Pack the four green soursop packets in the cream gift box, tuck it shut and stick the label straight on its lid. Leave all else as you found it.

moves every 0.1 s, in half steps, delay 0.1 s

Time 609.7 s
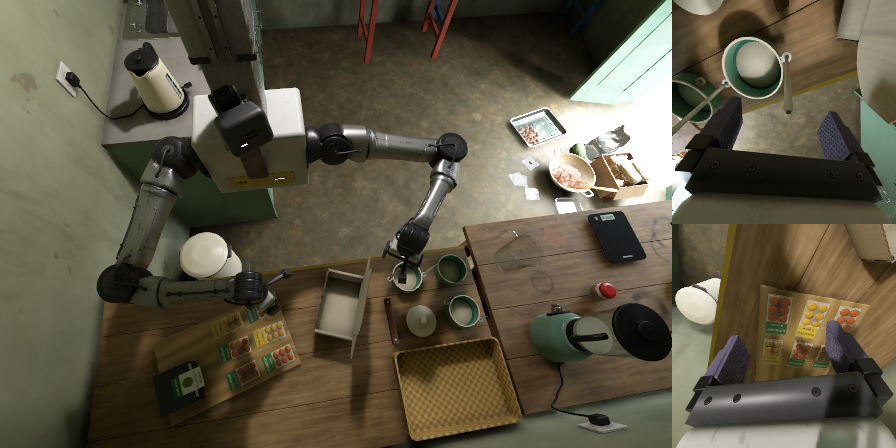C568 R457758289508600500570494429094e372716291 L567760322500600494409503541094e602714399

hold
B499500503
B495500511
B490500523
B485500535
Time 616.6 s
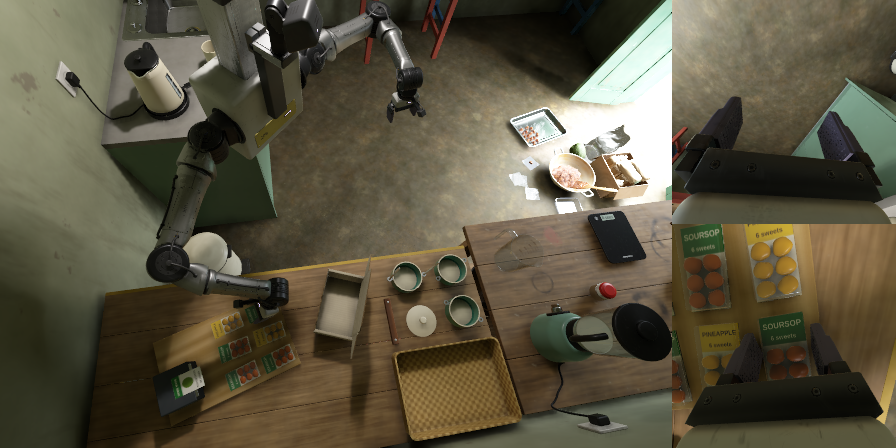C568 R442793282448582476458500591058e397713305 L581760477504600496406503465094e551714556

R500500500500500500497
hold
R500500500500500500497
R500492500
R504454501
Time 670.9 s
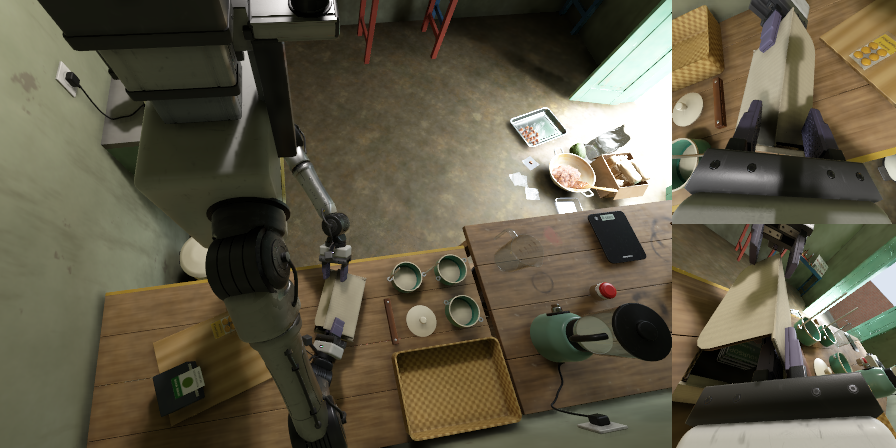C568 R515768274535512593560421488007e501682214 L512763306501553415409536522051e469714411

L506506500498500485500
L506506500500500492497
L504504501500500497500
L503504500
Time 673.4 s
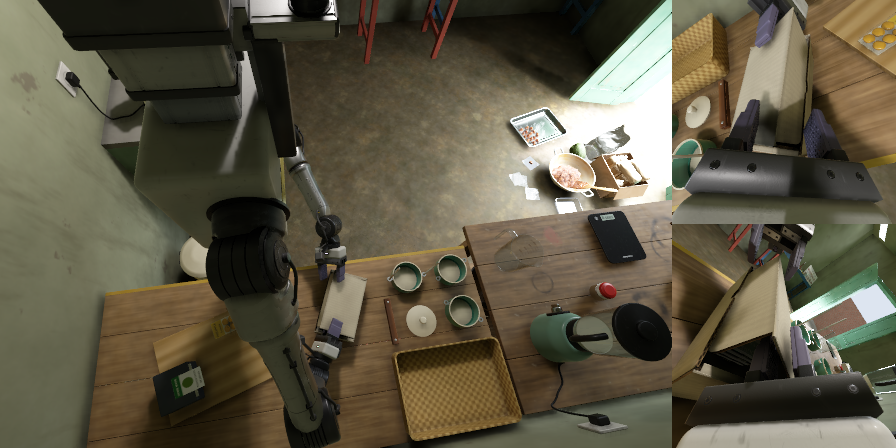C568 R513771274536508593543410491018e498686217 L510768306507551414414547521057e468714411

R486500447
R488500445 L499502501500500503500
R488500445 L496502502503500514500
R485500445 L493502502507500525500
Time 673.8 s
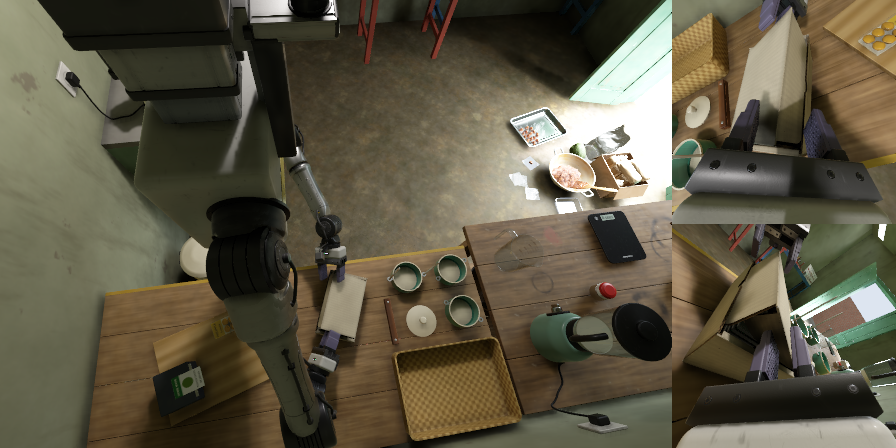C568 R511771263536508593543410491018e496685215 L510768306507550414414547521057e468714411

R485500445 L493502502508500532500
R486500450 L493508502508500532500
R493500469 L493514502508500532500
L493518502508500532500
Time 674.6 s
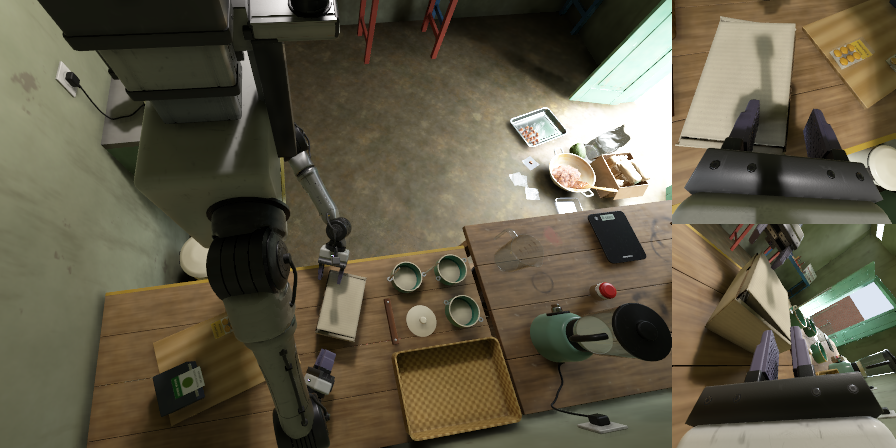C568 R508771250536508593543410491018e492686214 L508773307483557420403504523056e474714406

L499514501
L500498503500500500503
L504460517500500500503
L508424529500500500503e491494551
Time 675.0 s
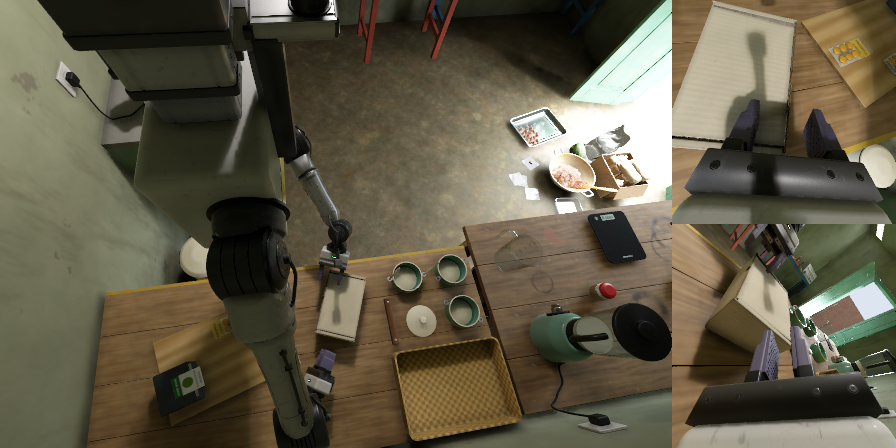C568 R508771250536508593543410491018e492686214 L507776307481557420403500523056e475714405

L508442524
L502478507
hold
hold
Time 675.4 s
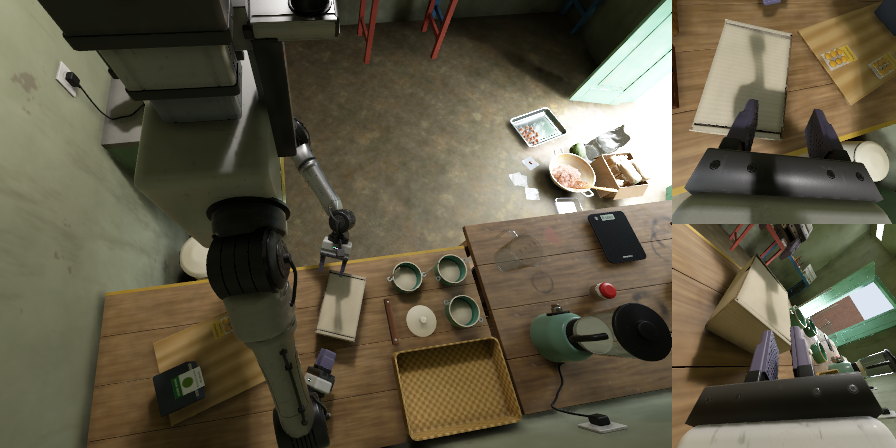C568 R508771250536508593543410491018e492686215 L509765311481558421403500523059e473713412

hold
hold
L500500500
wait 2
R494500486493522513500 L503468494499514477484
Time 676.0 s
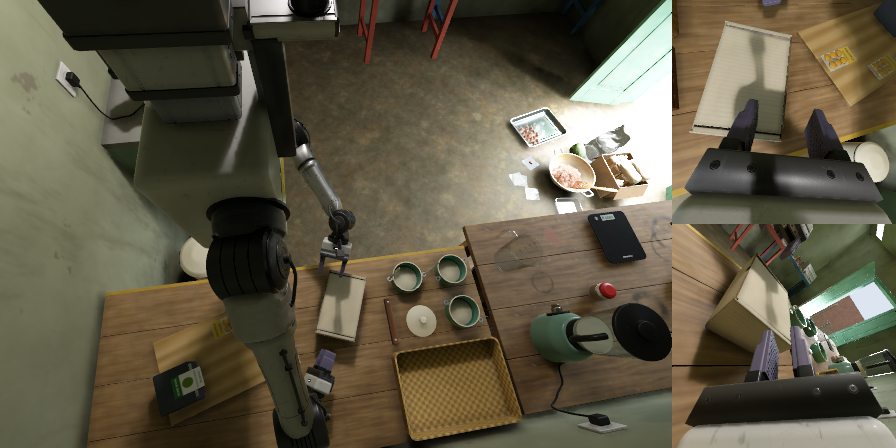C568 R508771250536508593543410491018e492686215 L508765311481557420403500523059e473713412

R486500471490546526500 L504436487497528453470
R477500460490556529500 L504430484496532445500
R477500460490558526500 L502440486496534445460
R477500460490558526500 L504450487498536446460
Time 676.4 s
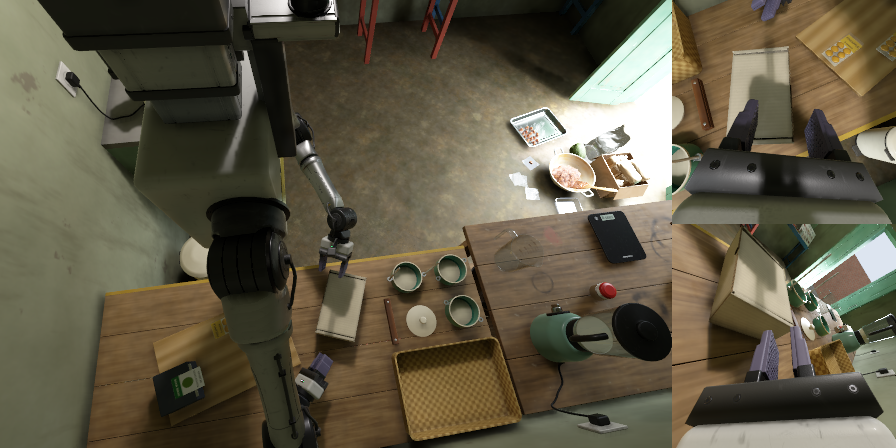C568 R505771245558520579552416482018e487680209 L509754309485561422412527538059e477712415

R477498457493558526503e472474477 L504460484499536448460
R473498456495560523500 L504468484499536448460
R468500457495560523500 L504476484499536448465
R464502459495560523500 L505488486501536449500
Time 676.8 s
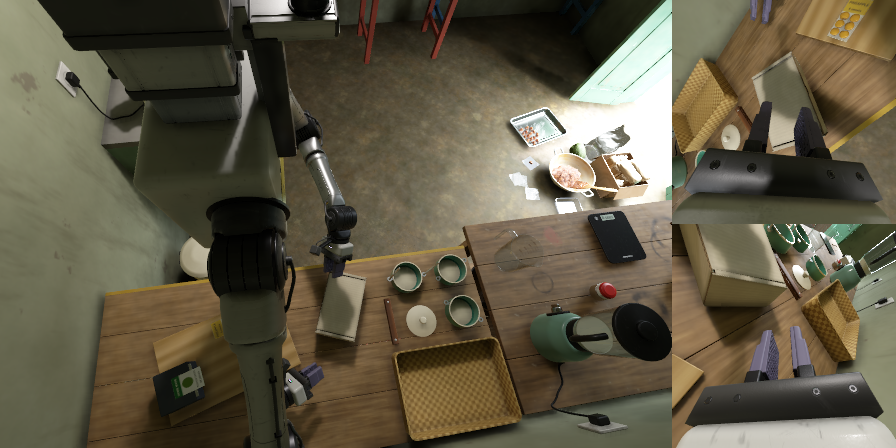C568 R500770236581537546555425463018e480674203 L510745306490566425443558558026e485710416

R460500458497560521500 L504496484501538449500
R457500461497560521500 L504506484502540450500
R452500464498560523500 L504514487505536453500
R448500465498558523500 L504510493503522470500
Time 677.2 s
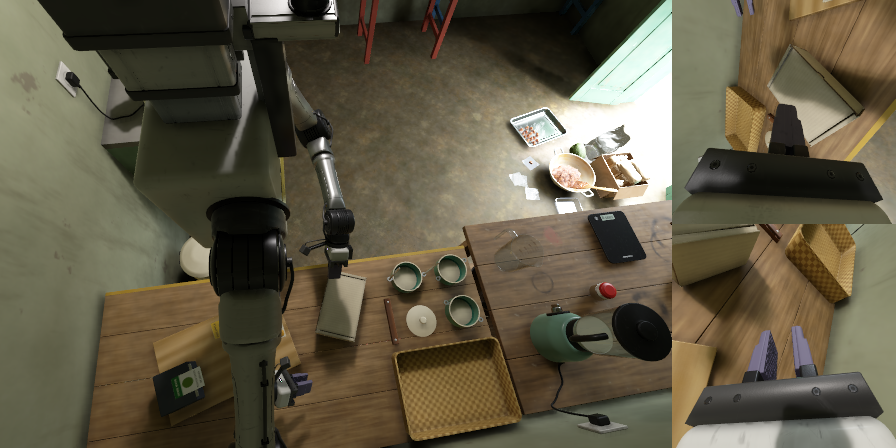C568 R491771227585552506545433441021e474671201 L511744303495569428487571569000e494708415

R442502469498558523503
R438502473497560524500e490498499
R437500477497560524500 L499500501
R433500482495558526500
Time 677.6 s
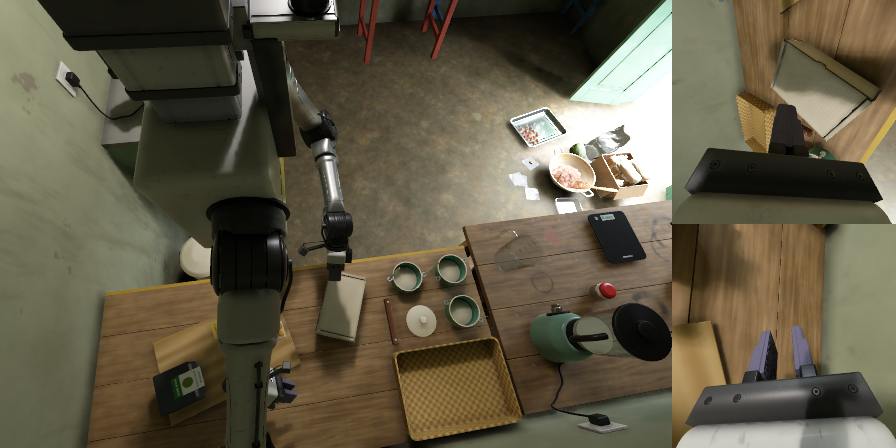C568 R479771220569566470527438426021e470670200 L511745302497571429504571571000e497707414

R429500486494558527500
R426498492493558529500
R425496496493558529500
R422494502490556529500
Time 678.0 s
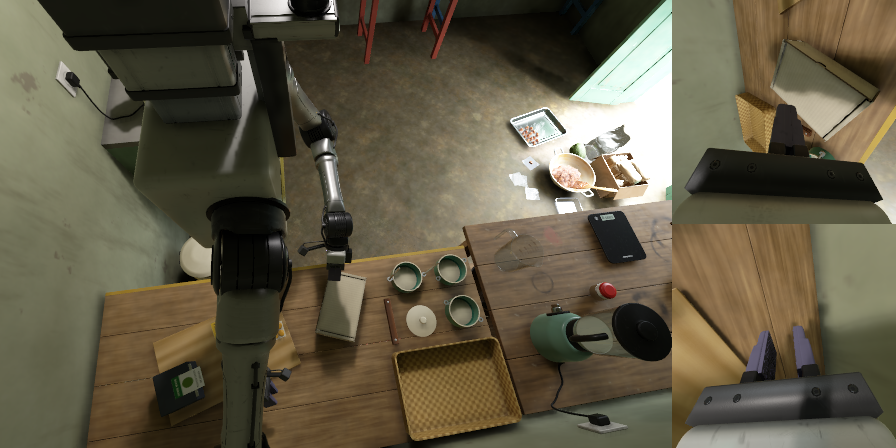C568 R463770217535575443505438422024e468669200 L511745302497571429504571571000e496707414

R424494506488556527500
R426492513487556529500
R426490516484556529500
R429490522483556528500
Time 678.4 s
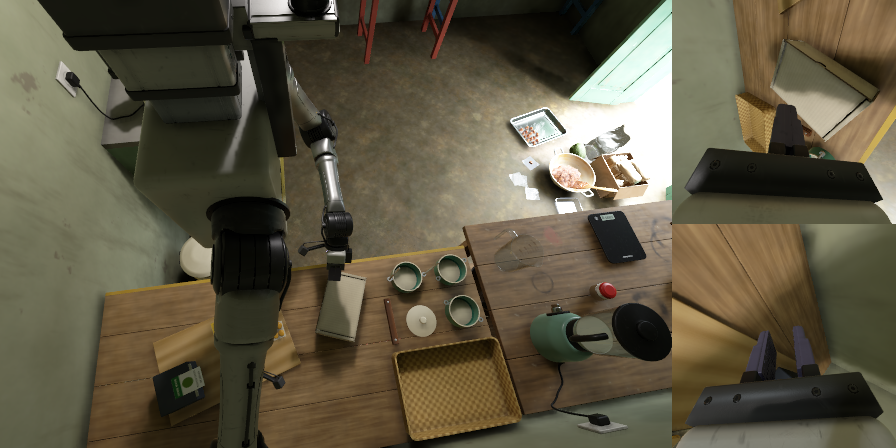C568 R447769218492572431486431429024e465671201 L511745302497571429503571571000e496707414

R432488524480554528500
R436486528479554526500
R440486529476554524500
R448486531471554522500
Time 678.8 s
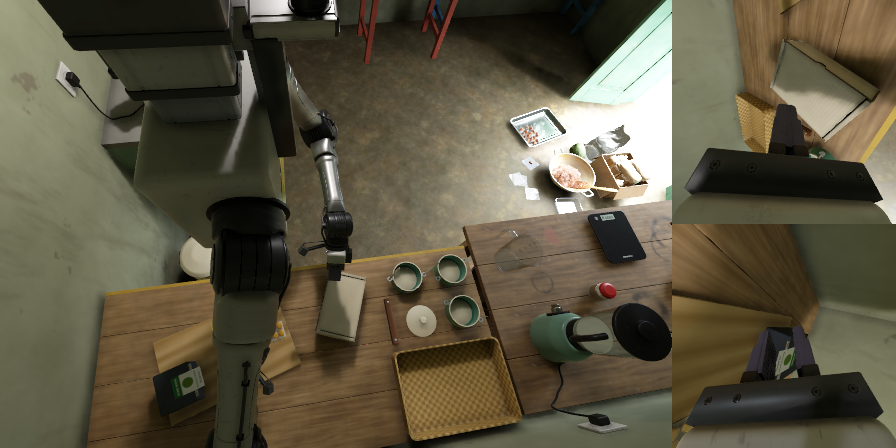C568 R432766223450556434476418448024e462675205 L511745302497571430503571571000e496707414

R452486535470554521500
R458488534471552520500
R463490531472548515500
R478492521482530511500
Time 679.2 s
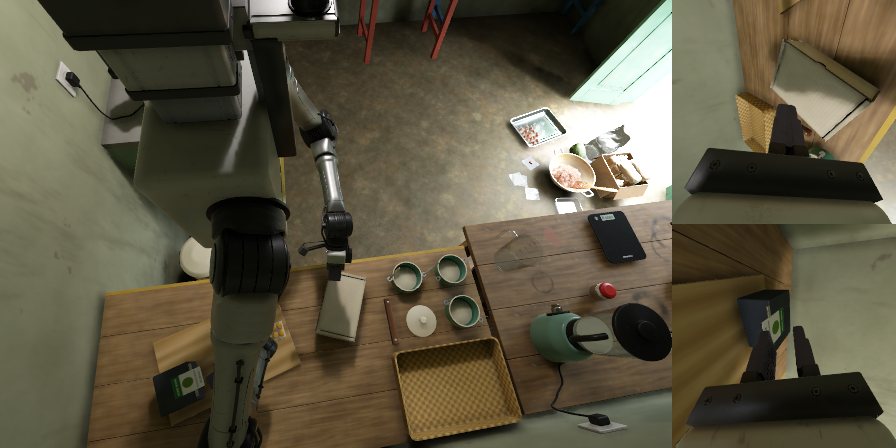C568 R421764231419533451475406478024e458680209 L511745302497571430503571571000e496707414

R493498507493512505500
hold
R501500499
hold
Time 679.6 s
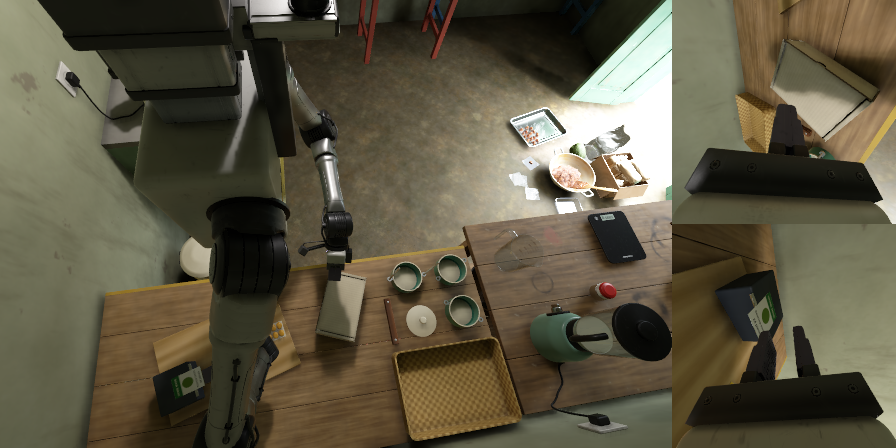C568 R418763233412525461477403490024e457680210 L511745302497571429503571571000e496707414

hold
hold
hold
R499500499 L500500497
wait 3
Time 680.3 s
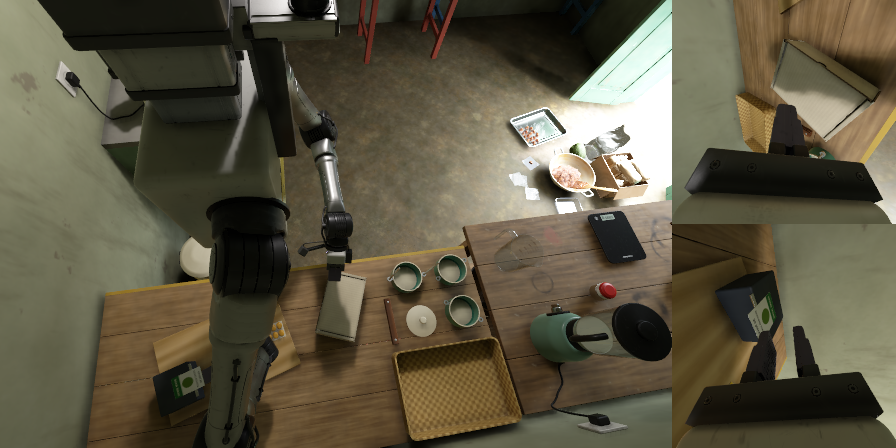C568 R418763233412526461477403490024e457680210 L511745301497571429503571571000e496707414

R490540505
R482576508
R473570508
R469544499
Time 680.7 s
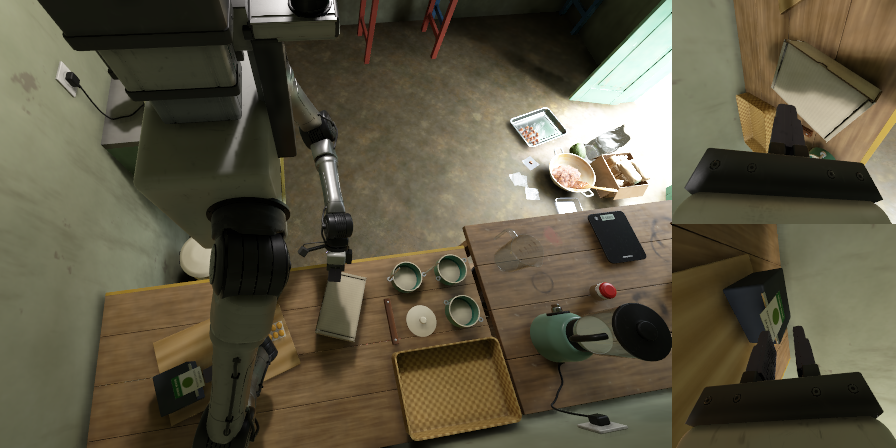C568 R416771234412525461477403490024e455686215 L511745301497571429503571571000e496707414

R470522489
R470510489
R471506490
R473502488501498499476
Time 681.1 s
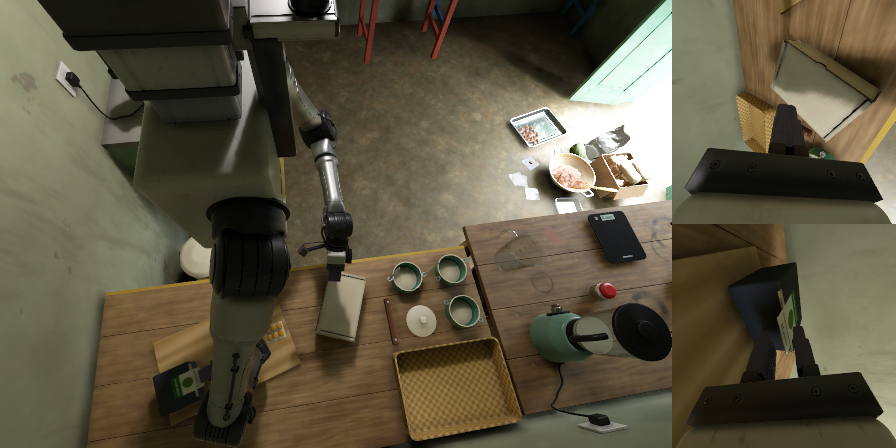C568 R409777232412525461477403490024e453690220 L511745301497571429503571571000e496707414

R481500491
R494500495500500500500
R501502499
hold
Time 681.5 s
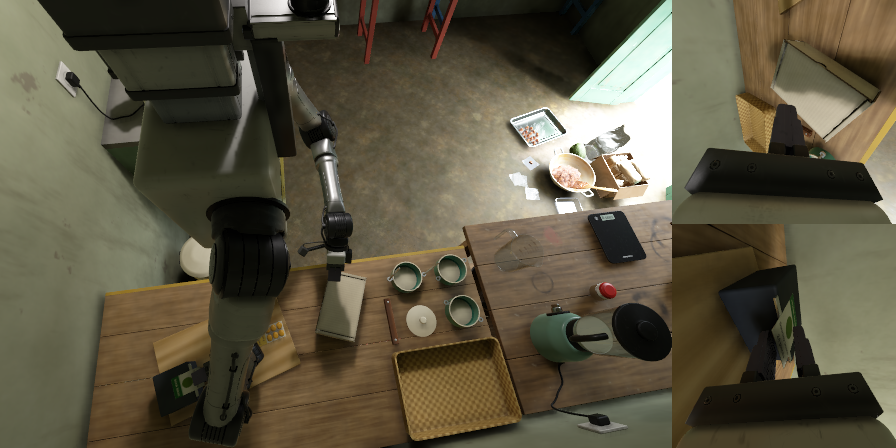C568 R405778230412526460477403489024e451689220 L511745301497571429503571571000e496707414

hold
hold
hold
hold
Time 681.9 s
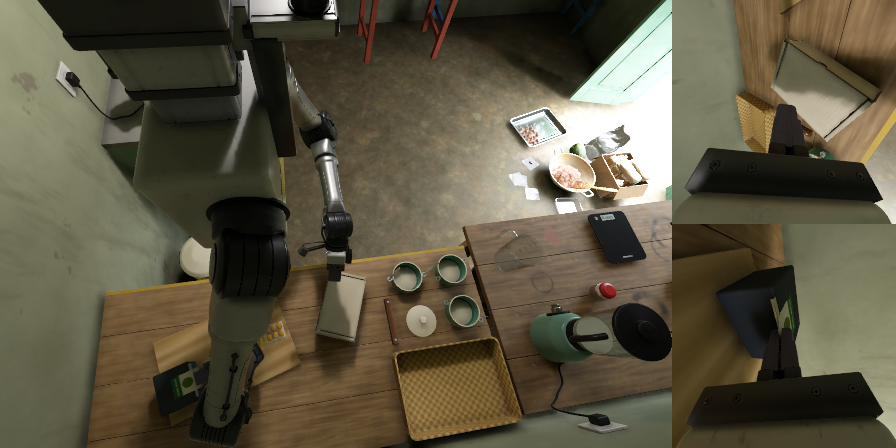C568 R405777230412525460477403490000e451689220 L511745301497571429503571571000e496707414

hold
hold
R506494503
R509480505
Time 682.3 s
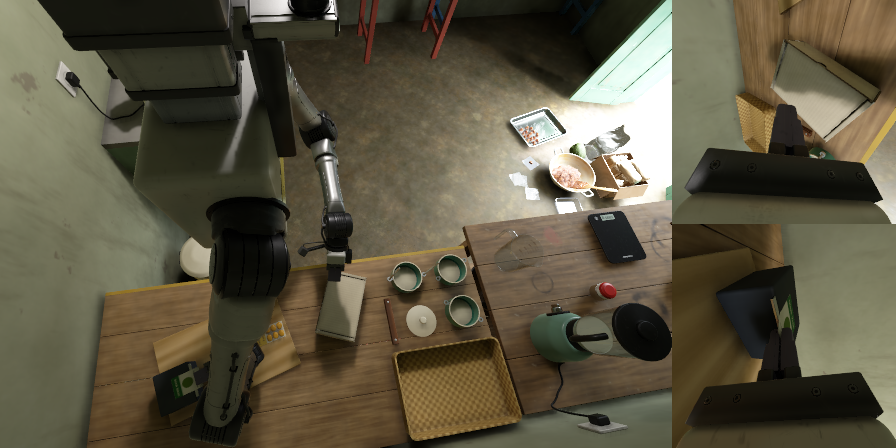C568 R405777230412524460478403490000e451689220 L511745301497571429503571571000e496707414

R513460507501504493500
R516444509501510487500
R532434518502514486500
R558432534502514486500
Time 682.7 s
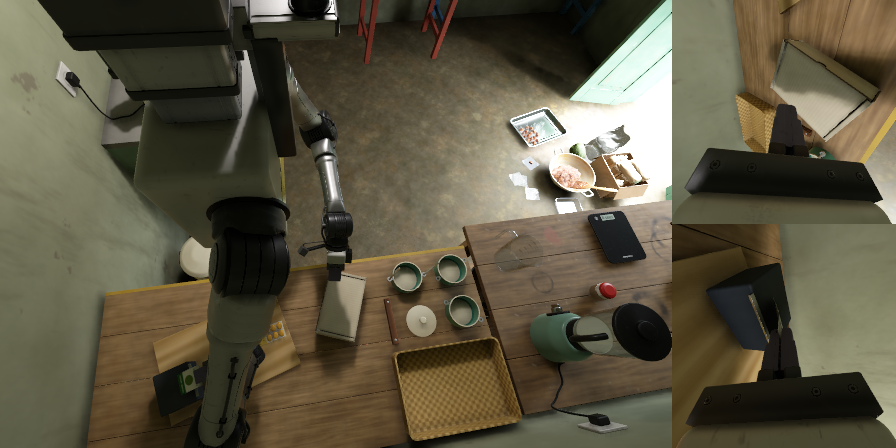C568 R409767232412531464471405490000e452682212 L511745301497571429503571571000e496707414

R576436548501514487500
R579440550500514489500
R580442549501512490500
R583442549501510490500
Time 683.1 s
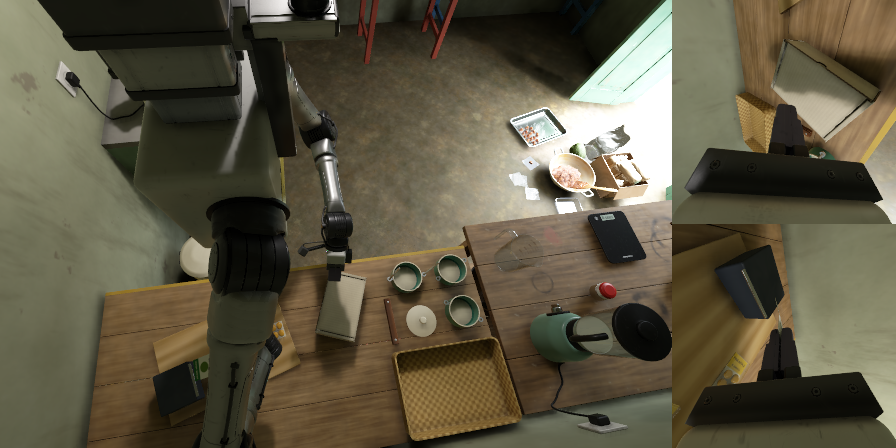C568 R424753242412540473460409493000e458672203 L511745301497571429503571571000e496707414

R584444550501510490500
R581444550501512490500
R583444549502512491500
R584444550501512493500
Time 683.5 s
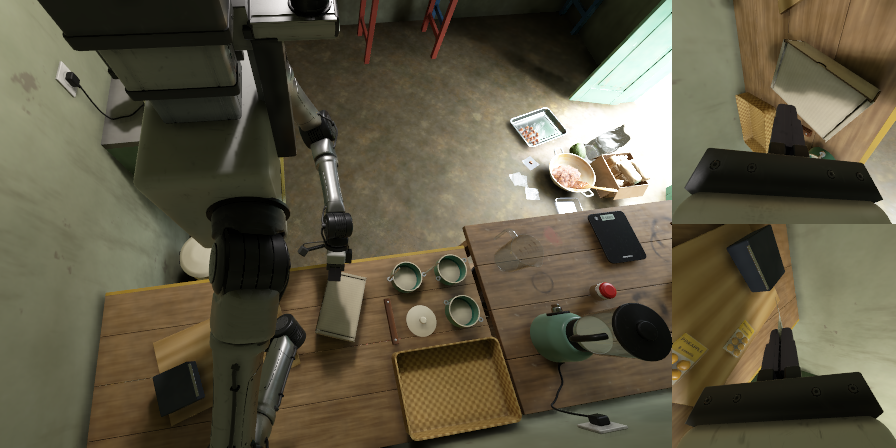C568 R442741253414548481452412495000e464669200 L511745301497571429503571571000e496707414

R584446550500512492500
R584450550501514490500
R590464550501514490500
R597482551502514489500e541536521
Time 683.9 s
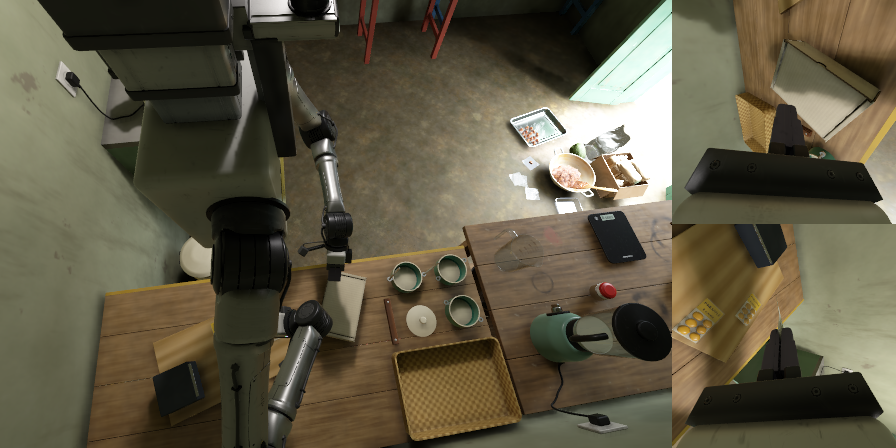C568 R461729264417554489446416499000e470669200 L511745301497571429503571571000e496707414

R600510548502514489500e548542528
R595536541501514490500e552540532
R588558534502514491500e550540535
R582572529502512491500e538542538
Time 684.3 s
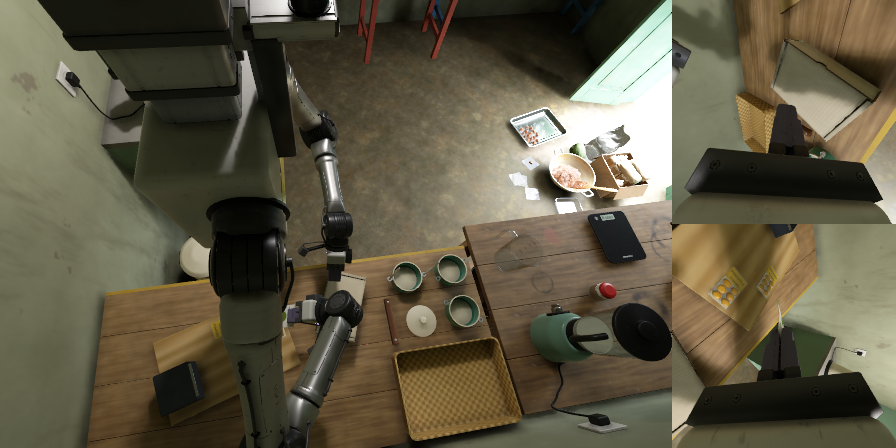C568 R482733274420561498439421504000e480677205 L511745301497571429503571571000e496707414

R578578525502512491500
R576580526501512490500
R580576528501512490500
R585564532502514489500
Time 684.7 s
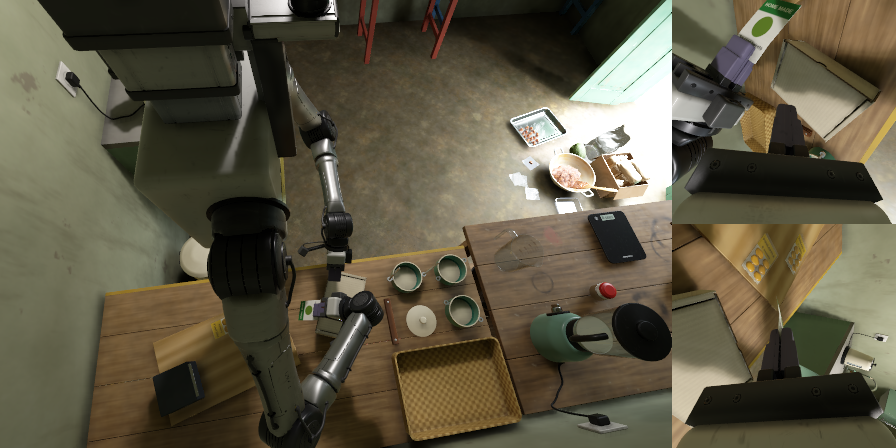C568 R499750279424565506435424509000e487687215 L511745301497571429503571571000e496707414

R592540538502516489500
R591518540502514489500
R558504526501508493500
R519500509500504497500
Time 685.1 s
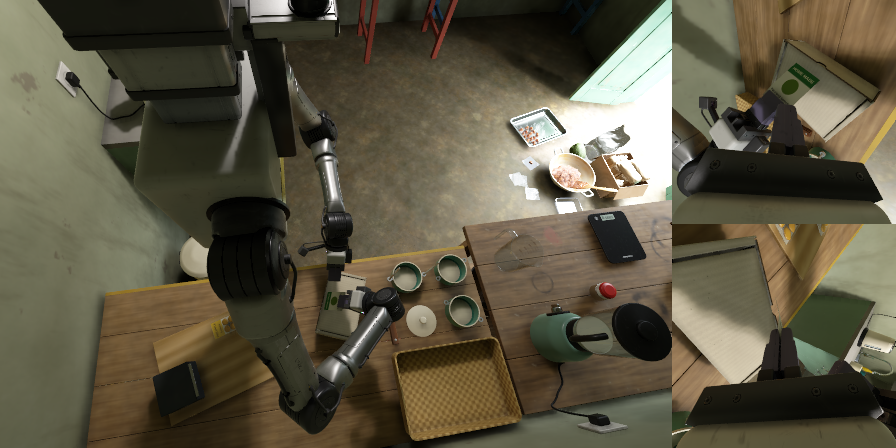C568 R518758287430570515431429515000e496694226 L511745301497571430503571571000e496707414

hold
hold
hold
hold
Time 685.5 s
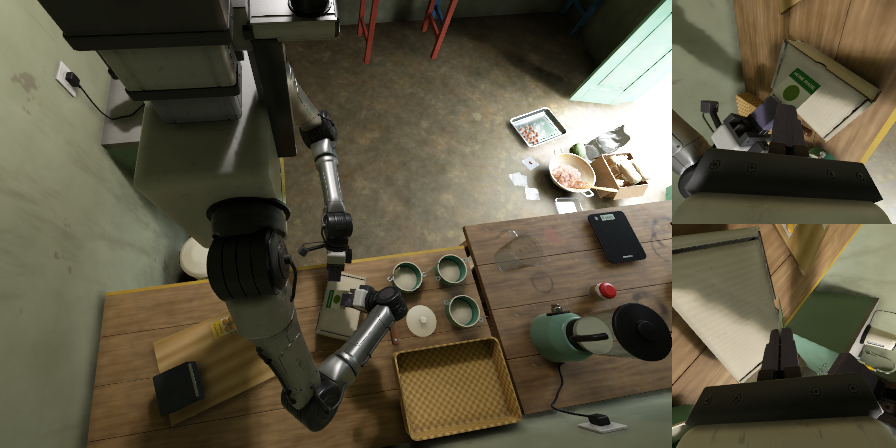C568 R519758288431571516431429515000e497695227 L511745301497571429503571571000e496707414

hold
R500516500 L501518493
R503532500 L501538484
R508536500 L498546482e489510474
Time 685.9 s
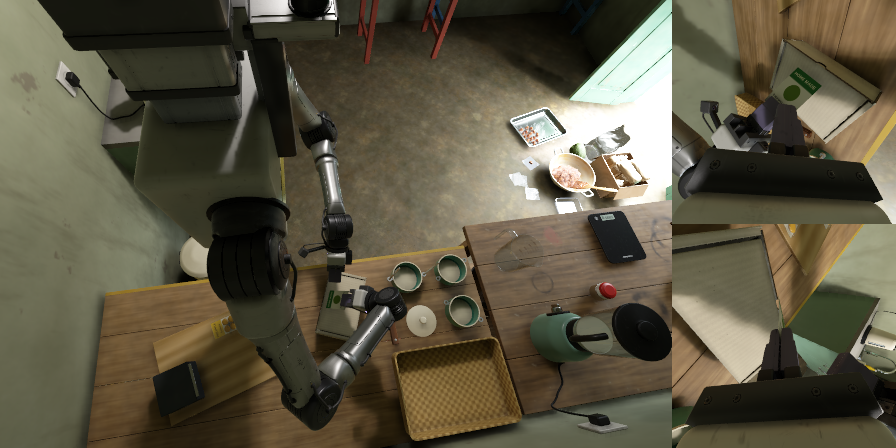C568 R519760288431571516431429515000e497695227 L511748300497571430504571571000e496707413

R515534498 L498544482
R520532496 L501544482
R521532495 L501544482
R520532496 L501544482
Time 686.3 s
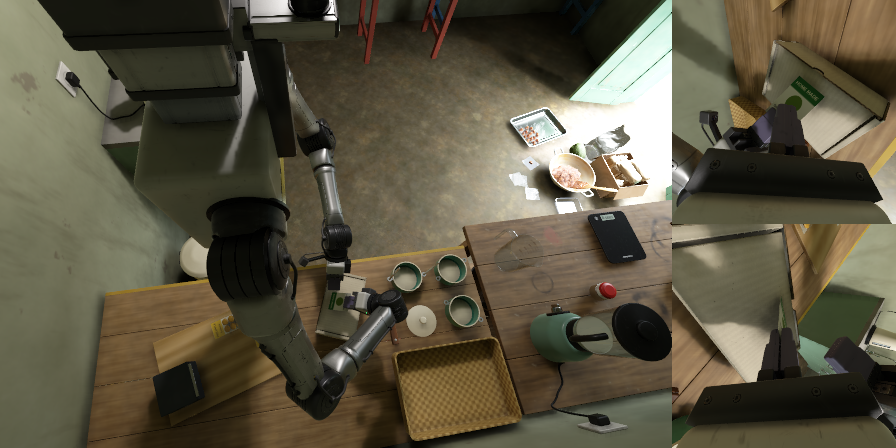C568 R522767287431570516431429515000e499698231 L511758296497571429503571571000e495709408

R514534497 L499544483
R510530498 L499544483
R506522500 L501544482
R503512500 L499544480
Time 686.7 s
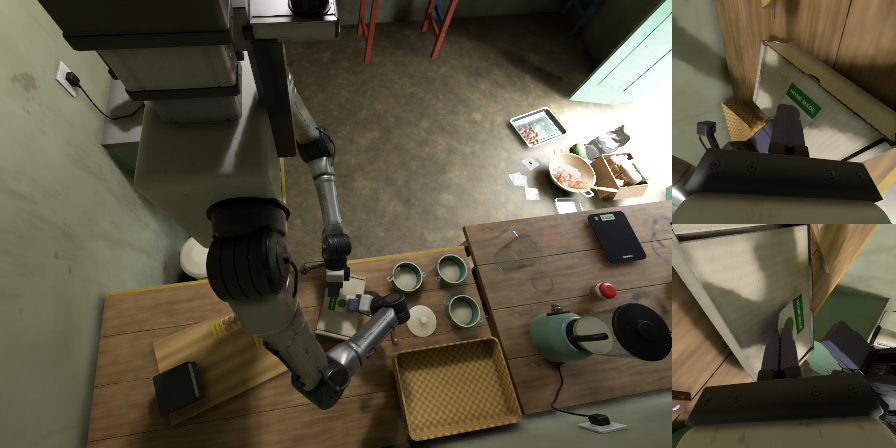C568 R525774286431570516431429515000e501699236 L511768292497571429503571571000e495709401

L499542483
L499536486
L501528487
L500516494
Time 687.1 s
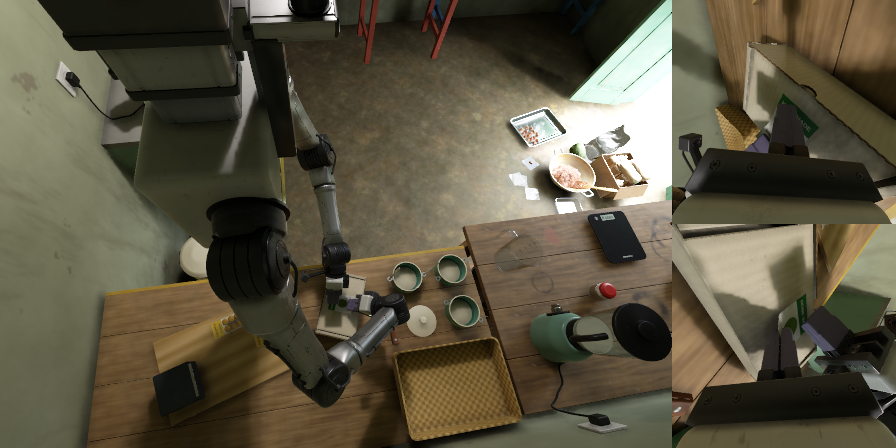C568 R525775286431571516431429515000e502700237 L511776288497571429503571571000e495709394

hold
L500502500
hold
R497500500500500500514
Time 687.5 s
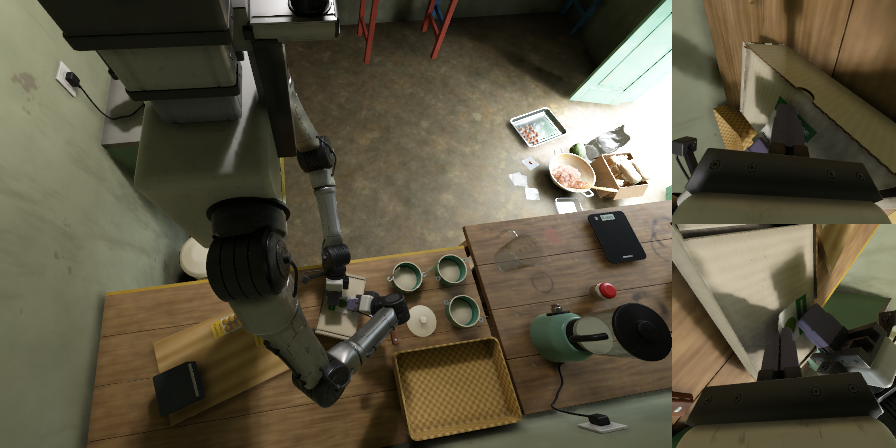C568 R525775286431571516431429515000e502700237 L511778288497571429503571571000e495709392

R496496502
R492494503
R493496502
hold
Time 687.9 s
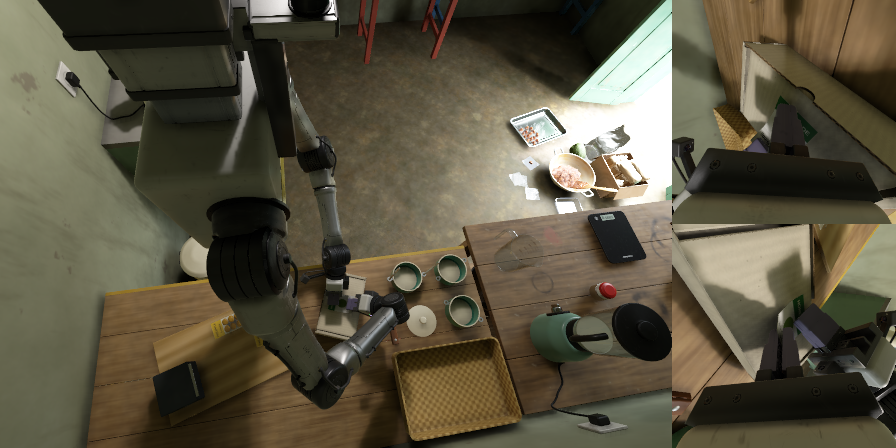C568 R524774287431571515431429515007e501700236 L511778288497571429503571571000e495709392

hold
R503498500
R517500496
R531498493500500500494
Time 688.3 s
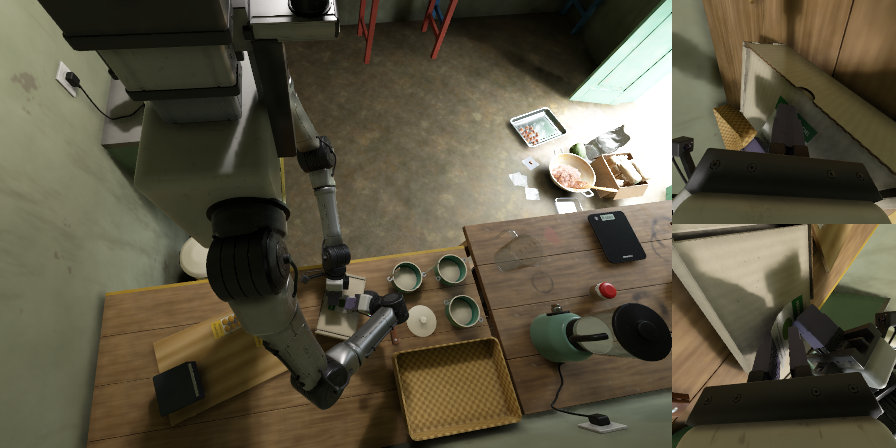C568 R524774287431571515431429515014e501700236 L511778288497571429504571571000e495709392

R535490491
R525482493500500500486
R493482502
R459488509
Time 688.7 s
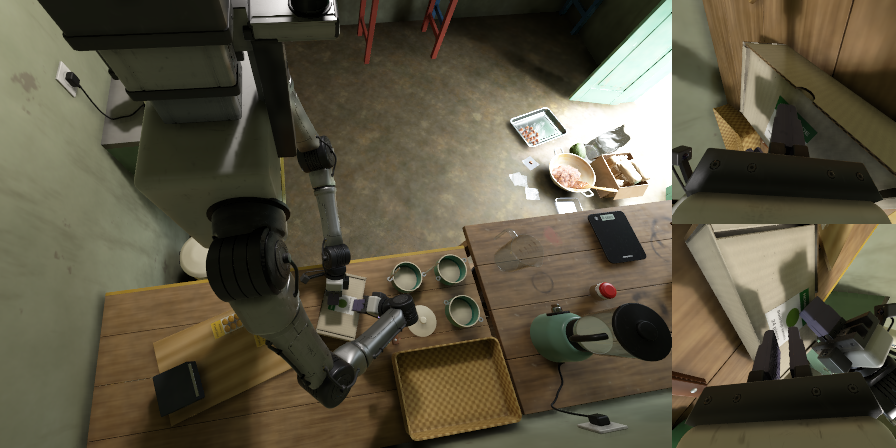C568 R530771285431571516431429515010e505699237 L511778288497571429504571571000e495709392

R445504512
R451520512
R468532508
R483536504
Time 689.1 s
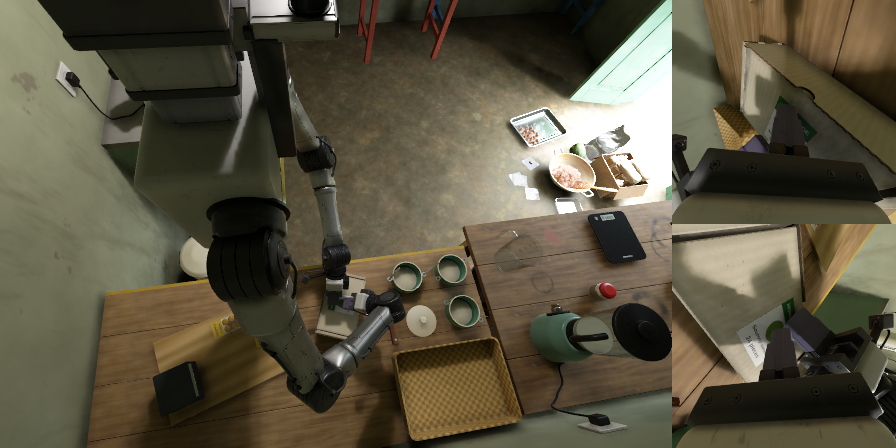C568 R520774288431571515431429515000e499699234 L511778288497571429504571571000e495709392

R496524502
R501506501
R510484498
R521470495
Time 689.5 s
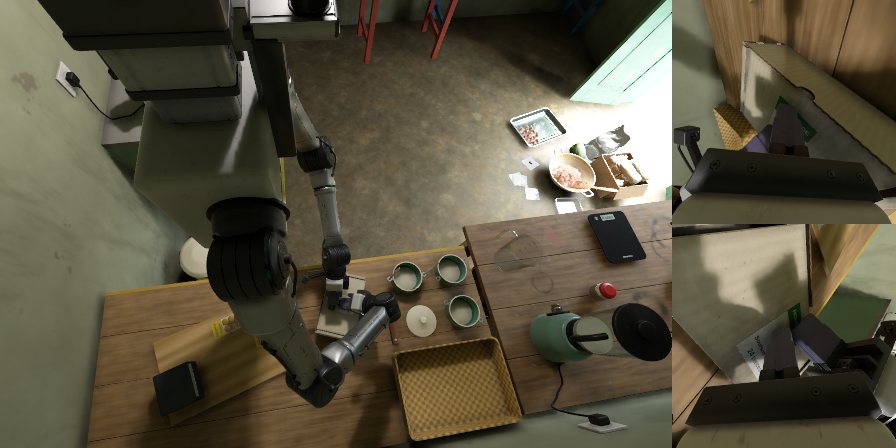C568 R519777288431570515431429515000e498701236 L511778288497571429504571571000e495709392

R535478491
R541500491
R529518494
R511528497
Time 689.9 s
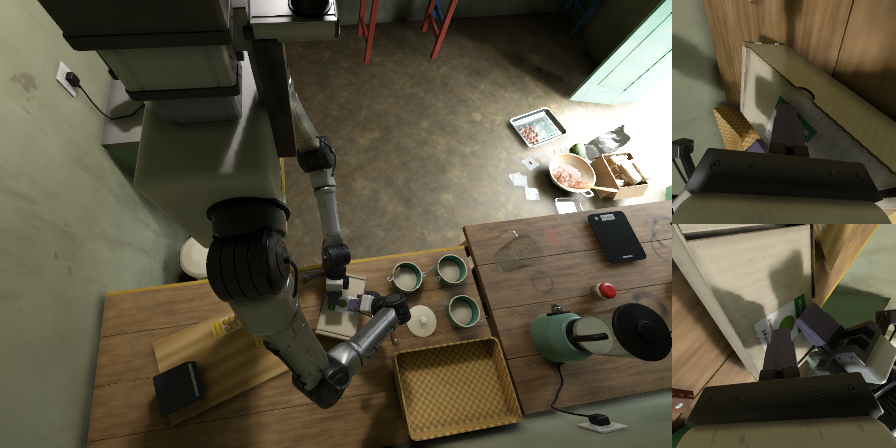C568 R526774286431571516431429515000e502700236 L511778288497571429504571571000e495709392

R500520500
hold
hold
R520464496500500497510 L499456513500502500511
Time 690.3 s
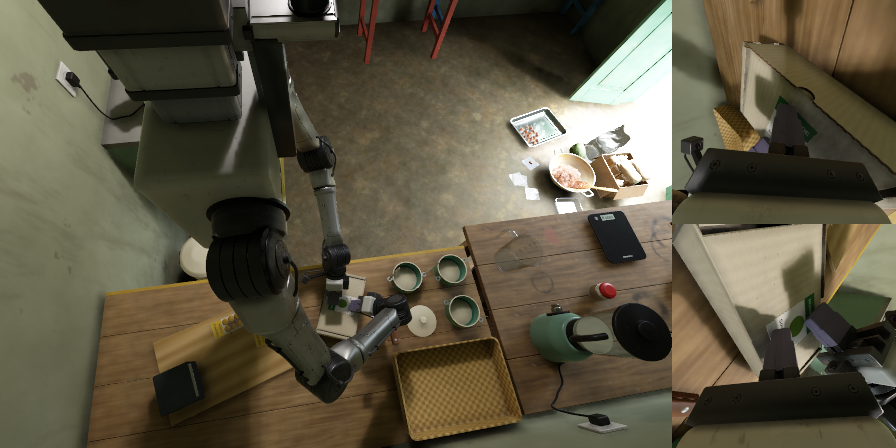C568 R527777286430570516432429515000e503700239 L511778288497571429504571571000e495709392

R541424491500500497529 L500412527500502500530
R557408488 L506392529500500500500
R559412486500500500540 L504392525500500500540e501496552
R560414485501500501540e543464477 L501392523500500500540
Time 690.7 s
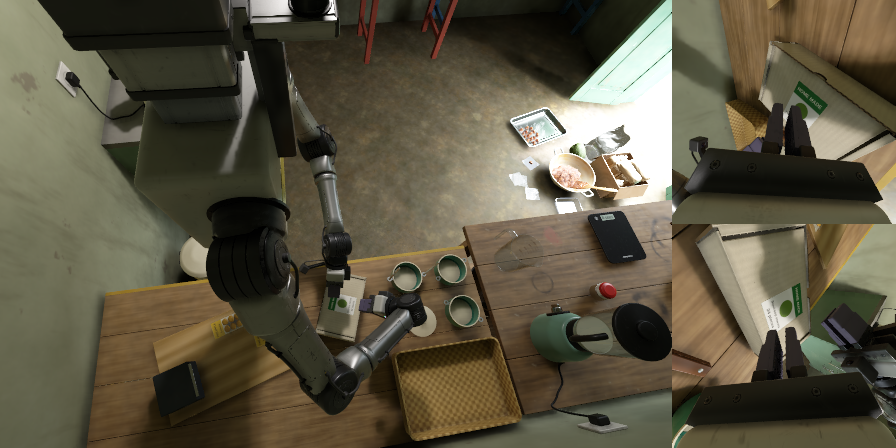C568 R536762284432571516430430515013e506696234 L511760293497571430504570571012e496709402

R559420486500500503533e554454474 L501400520499500501534
R538448491e539466481 L503436511
R513482495500500500500
L496498502500500500500
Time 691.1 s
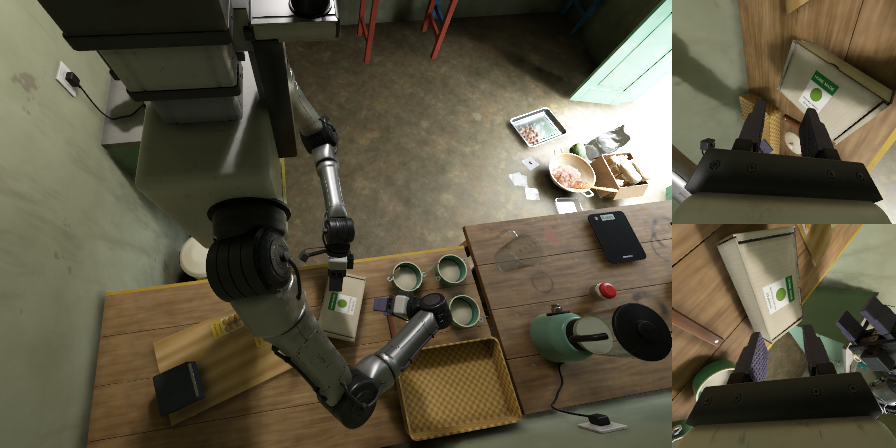C568 R546748282431571515431429516049e515689229 L512743296497571429504571571048e497708409

hold
hold
hold
R499500501
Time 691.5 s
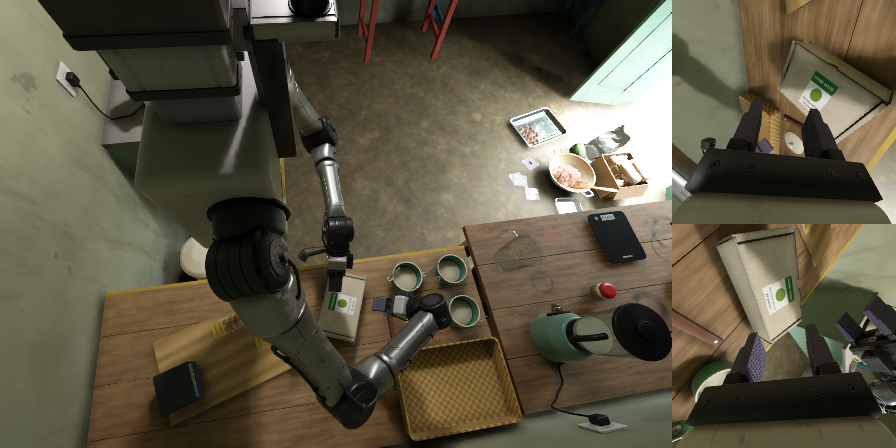C568 R546749282431571516431429515050e515688229 L511743297497571429504571571051e497708409

hold
hold
hold
hold
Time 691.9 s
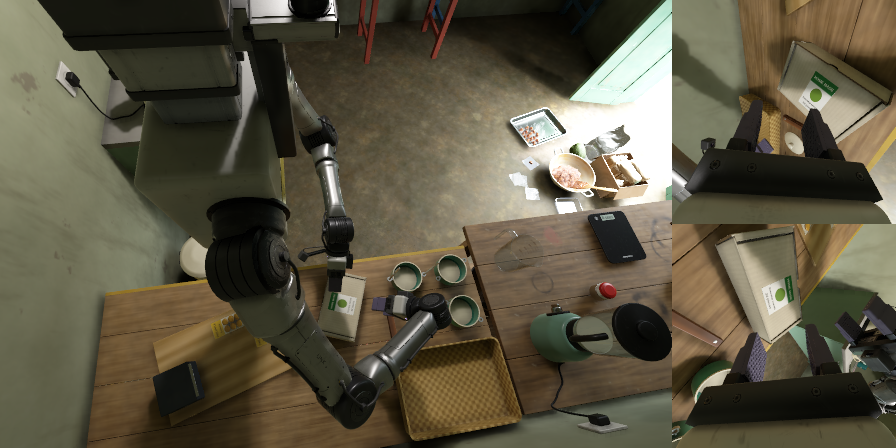C568 R546749282431571516431429515050e515688229 L511743297497571429504571571051e497708409

hold
hold
hold
